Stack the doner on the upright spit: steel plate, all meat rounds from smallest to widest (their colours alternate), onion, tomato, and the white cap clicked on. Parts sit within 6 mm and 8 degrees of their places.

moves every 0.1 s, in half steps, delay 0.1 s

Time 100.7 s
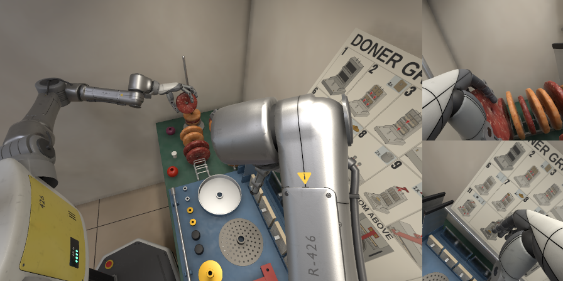C548 R532594309500600500589500546104t509490633i525612635m507613635r489613631e514581219 L465650447550586488421539454083t510501634i524418635m507386635r489405631e332616428

L500416496472490480500t498482501
L499414497472490480500t498481501
L498412499472488480500t498481501
L497410501471488482500t498481501
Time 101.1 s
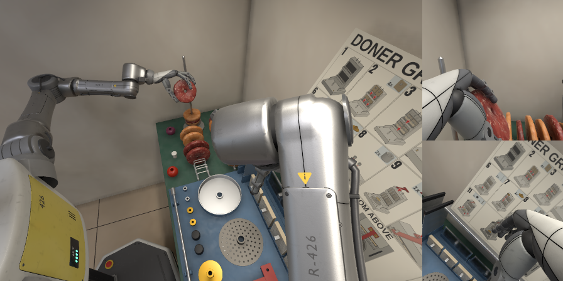C548 R532595309500600500589500546104t509490633i525612635m507613635r489613631e514581218 L466632447563573475431539439084t510502634i524418635m507386635r489405631e329611427

L497410505471488482500t498481501
L495408513472488480500t497481501
L494410519472488480500t497482501
L493418526472488480500t497482501
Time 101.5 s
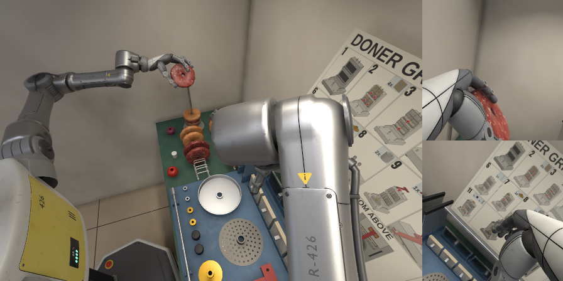C548 R532595309500600500589500546104t509490633i525612635m507613635r489613631e514581218 L466612449575557467442532425084t510502634i524418635m507386635r489405631e328610426

L493428533472488480500t497482501
L492446539472488480500t497482501e513518505
L493462542472488480500t497482501e518530505
L494476544472488480500t497482501e522548505
